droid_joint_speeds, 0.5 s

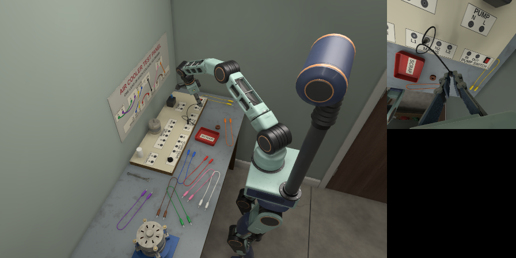R joints 39 61 9 59 -27 70 -57, 493 -417 139, -27 -17 -95, 56 -83 -1, 11. Torso joints 429. Base. Camera 89 813 1245, 24 -65 -72, -95 -32 -2

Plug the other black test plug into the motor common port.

[0.21, -0.26, 0.25, 0.37, 0.32, -0.33, 0.34, 1.00, -0.001, 0.000, 0.000, 0.000]
